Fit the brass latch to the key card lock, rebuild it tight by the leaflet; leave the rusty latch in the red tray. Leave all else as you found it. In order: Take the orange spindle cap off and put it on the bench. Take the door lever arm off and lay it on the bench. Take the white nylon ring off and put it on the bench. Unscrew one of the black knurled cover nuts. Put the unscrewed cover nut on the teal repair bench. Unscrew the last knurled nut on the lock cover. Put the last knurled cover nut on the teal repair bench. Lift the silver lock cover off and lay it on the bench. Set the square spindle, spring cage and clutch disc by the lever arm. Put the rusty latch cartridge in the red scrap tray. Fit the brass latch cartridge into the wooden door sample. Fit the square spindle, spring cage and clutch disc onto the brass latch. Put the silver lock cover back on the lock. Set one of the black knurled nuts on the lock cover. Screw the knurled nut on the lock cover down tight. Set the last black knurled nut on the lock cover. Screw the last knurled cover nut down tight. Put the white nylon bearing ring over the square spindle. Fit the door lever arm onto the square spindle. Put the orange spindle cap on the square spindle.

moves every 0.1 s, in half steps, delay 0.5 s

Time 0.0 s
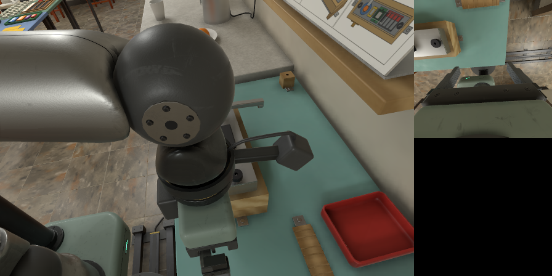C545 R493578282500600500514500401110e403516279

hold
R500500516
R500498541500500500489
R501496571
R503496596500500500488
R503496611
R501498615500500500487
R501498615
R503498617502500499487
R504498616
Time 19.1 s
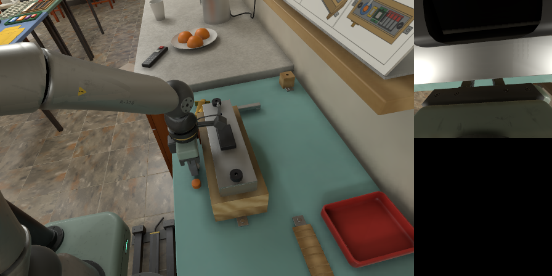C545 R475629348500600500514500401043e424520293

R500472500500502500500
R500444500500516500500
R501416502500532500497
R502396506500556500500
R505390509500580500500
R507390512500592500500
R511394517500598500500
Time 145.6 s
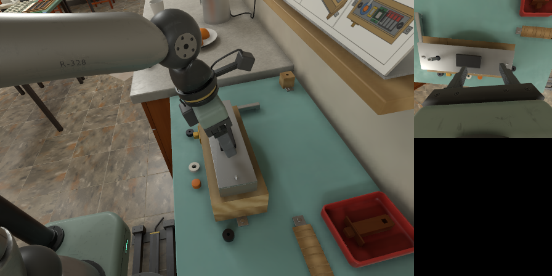C545 R498589332521597508537500407063e409517284

R498608463487432506500
R499590480491456502500
R500562490494478499500
R499532498e511504517
R500510500499498498497
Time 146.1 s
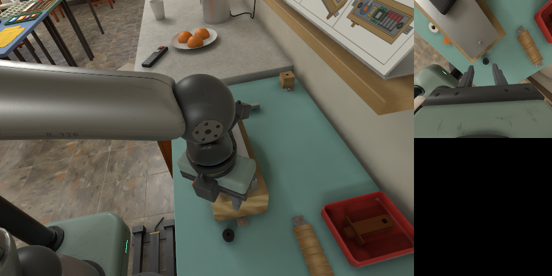C545 R496605303501600505594500466042e412517281

R498500501500500500497
hold
hold
hold
R500518500
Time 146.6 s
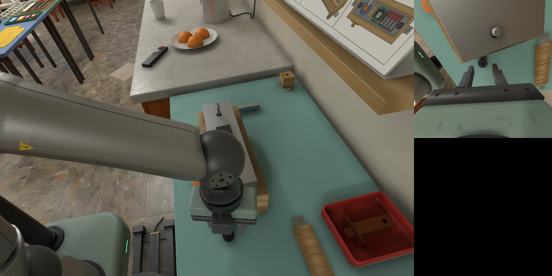C545 R496620300500600500599500488040e417518287

R501536502
R501540502
R500532500
R499520498
R500508500
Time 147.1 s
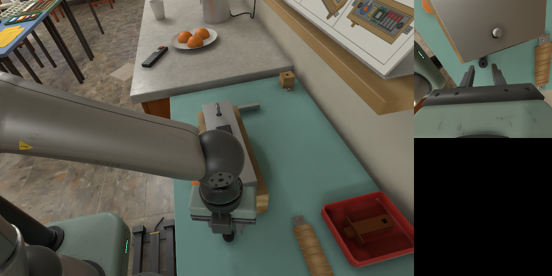C545 R496621300500600500599500488039e418518287

hold
hold
R500500500499500498461
hold
hold
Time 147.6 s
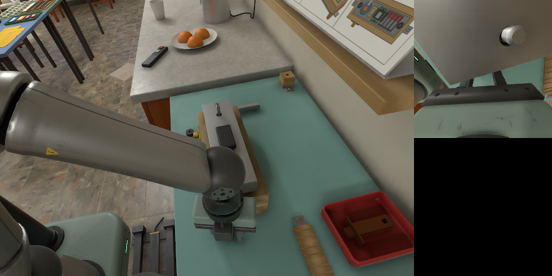C545 R496628300499600500599501488039e421519290

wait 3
R500492500
R500478500500496500500
R501446502500476500500
R501414502501450502500
R501396504501422502500
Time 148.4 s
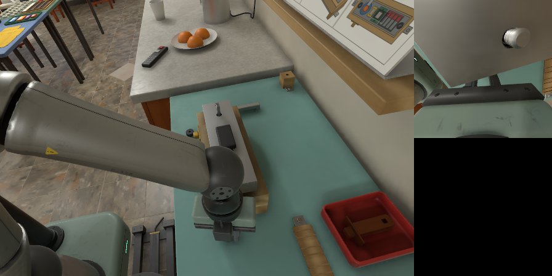C545 R496628300500600500599500488022e421519290

R504396507500402500500
R505402512500394500500
R507408518500394500500
R511416530500398500500
R515432540500404500500
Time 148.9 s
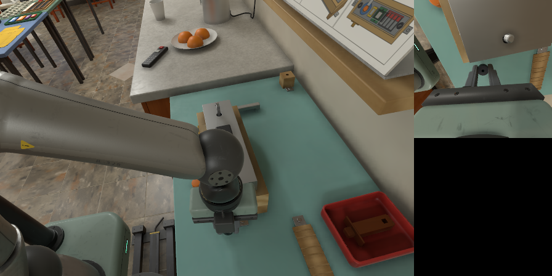C545 R496617300500600500600500507022e416518286

R519470549500416500500
R522506555500430500500
R519540549500446500500
R515556537500460500500
R508542519500478500500
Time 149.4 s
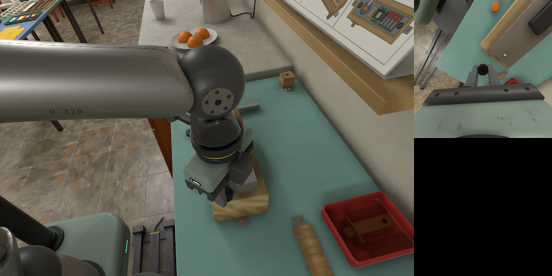C545 R498588306500600500543500590022e412517283

R502522506
hold
R500502500
hold
hold
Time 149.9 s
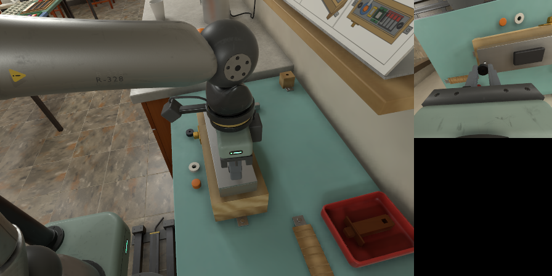C545 R502593317500600500492500600022e418519289

hold
R499504498
R499510498
R500514500
R500512500
R500506500502498499500
hold
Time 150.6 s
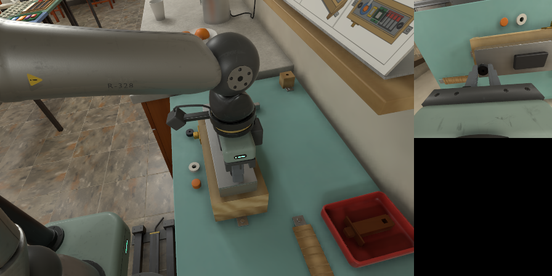C545 R503596318500600500489500599022e419519290

R501502502500500500500
hold
hold
R501500502500550500500e496500508
R503500500500598500500
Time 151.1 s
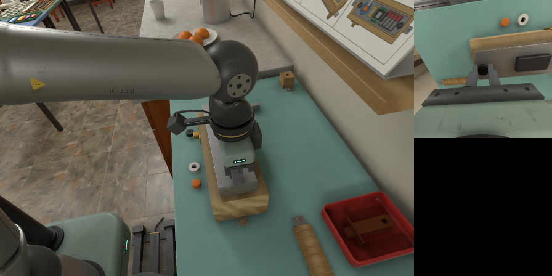C545 R502598318500600500489500599022e419519290

R503500500500614500500
R502500499500618500500
R502500499500618500500
R502500499499618498500
R500500500499618498500
R500500500500616500500
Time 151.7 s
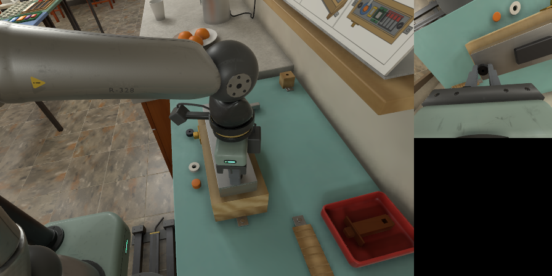C545 R502598318500600500524500597022e419519291

R500500500500616500500
R500500500500616500500e496500511
R500500500500616500500
R500500500500616500500
R500500500500616500500
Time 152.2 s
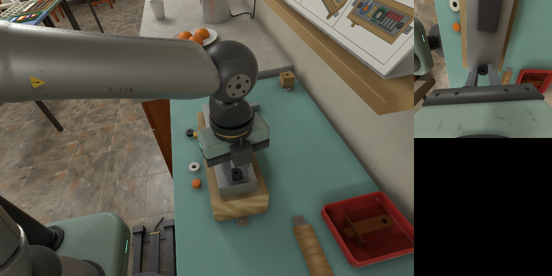C545 R502598318500600500600500510022e419519291

R500500500500616500500
R500500500500616500500
R500500500500618500500
R498500501500618500500e496502514
R498500501500616500500
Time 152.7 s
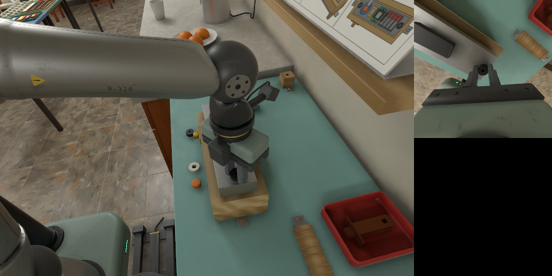C545 R503598318500600500563500422022e418519293

R498500501500616500500
R498500501500616500500
R498500501500616500500
R500500500500616500500
R501500502500616500500e495504522
